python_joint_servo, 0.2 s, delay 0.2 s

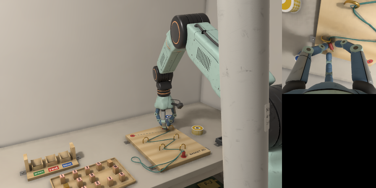R joints 30 56 69 -1 49 -90, 519 -332 46, -3 -7 -100, 49 87 -8, 27, tips 0 -12 147, 23 13 146, -23 13 147. Torso joints 285. Base. Camera -174 483 548, 69 -65 -31, -69 -72 -2
arm.servo_j([0.517, 0.969, 1.206, -0.018, 0.853, -1.564])
arm.gripper.move(0.027)
arm.move_thumb(0.000, -0.012, 0.147)
arm.move_index(0.023, 0.013, 0.146)
arm.move_middle(-0.023, 0.013, 0.147)
torso.move(0.285)
base.move(0.000, 0.000, 0.000)

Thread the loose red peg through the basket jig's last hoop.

arm.servo_j([0.517, 0.984, 1.201, -0.018, 0.841, -1.563])
arm.gripper.move(0.025)
arm.move_thumb(0.000, -0.011, 0.147)
arm.move_index(0.019, 0.011, 0.147)
arm.move_middle(-0.019, 0.010, 0.147)
